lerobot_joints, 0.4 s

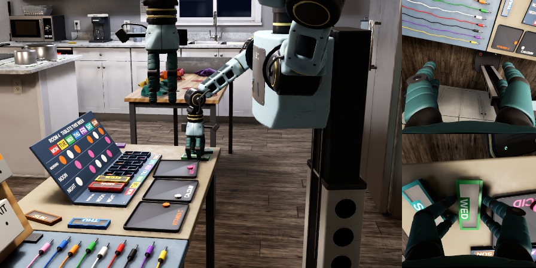R joints 87 104 -124 116 -107 57 120, 276 -460 14, 0 0 -100, 22 98 0, 45, tips 19 -31 131, 19 30 131, -19 30 131, -19 -30 131. L joints 3 125 20 115 -49 93 -58, 358 312 400, 0 0 -100, 0 -100 0, 112, tips 19 66 131, 19 -66 131, -19 -66 131, -19 66 131. Torso joints 733. Base. Camera 318 1277 572, -3 -96 -26, -100 4 -1
{"right_j1.pos": 86.8, "right_j2.pos": 103.5, "right_j3.pos": -123.7, "right_j4.pos": 115.7, "right_j5.pos": -107.0, "right_j6.pos": 57.0, "right_j7.pos": 119.8, "right_grip.pos": 40, "right_thumb_x.pos": 18.5, "right_thumb_y.pos": -30.9, "right_thumb_z.pos": 131.0, "right_index_x.pos": 18.6, "right_index_y.pos": 30.1, "right_index_z.pos": 130.7, "right_middle_x.pos": -18.6, "right_middle_y.pos": 29.9, "right_middle_z.pos": 130.6, "right_ring_x.pos": -18.6, "right_ring_y.pos": -30.1, "right_ring_z.pos": 130.6, "left_j1.pos": 2.5, "left_j2.pos": 124.9, "left_j3.pos": 20.4, "left_j4.pos": 115.5, "left_j5.pos": -48.9, "left_j6.pos": 92.8, "left_j7.pos": -57.7, "left_grip.pos": 100, "left_thumb_x.pos": 18.6, "left_thumb_y.pos": 66.1, "left_thumb_z.pos": 131.0, "left_index_x.pos": 18.6, "left_index_y.pos": -66.1, "left_index_z.pos": 131.0, "left_middle_x.pos": -18.6, "left_middle_y.pos": -66.1, "left_middle_z.pos": 131.0, "left_ring_x.pos": -18.6, "left_ring_y.pos": 66.1, "left_ring_z.pos": 131.0, "t1.pos": 733.0, "forward.pos": 0.0, "left.pos": 0.0, "turn_left.pos": 0.0}

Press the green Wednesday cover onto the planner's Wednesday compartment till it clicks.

{"right_j1.pos": 86.8, "right_j2.pos": 103.5, "right_j3.pos": -123.8, "right_j4.pos": 115.6, "right_j5.pos": -106.9, "right_j6.pos": 56.7, "right_j7.pos": 119.8, "right_grip.pos": 20, "right_thumb_x.pos": 18.5, "right_thumb_y.pos": -19.7, "right_thumb_z.pos": 128.5, "right_index_x.pos": 18.6, "right_index_y.pos": 14.4, "right_index_z.pos": 127.2, "right_middle_x.pos": -18.6, "right_middle_y.pos": 14.4, "right_middle_z.pos": 127.1, "right_ring_x.pos": -18.6, "right_ring_y.pos": -14.1, "right_ring_z.pos": 127.1, "left_j1.pos": 2.4, "left_j2.pos": 125.0, "left_j3.pos": 20.5, "left_j4.pos": 115.4, "left_j5.pos": -48.8, "left_j6.pos": 92.8, "left_j7.pos": -57.8, "left_grip.pos": 100, "left_thumb_x.pos": 18.6, "left_thumb_y.pos": 66.1, "left_thumb_z.pos": 131.0, "left_index_x.pos": 18.6, "left_index_y.pos": -66.1, "left_index_z.pos": 131.0, "left_middle_x.pos": -18.6, "left_middle_y.pos": -66.1, "left_middle_z.pos": 131.0, "left_ring_x.pos": -18.6, "left_ring_y.pos": 66.1, "left_ring_z.pos": 131.0, "t1.pos": 732.7, "forward.pos": 0.0, "left.pos": 0.0, "turn_left.pos": 0.0}
